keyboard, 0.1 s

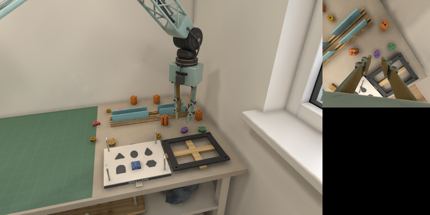R 89 509 842, -2 100 -2, 84 1 -54, 42. Base. Camera 1404, -1 48 87, 100 3 0

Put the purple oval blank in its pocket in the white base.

> f9 w1
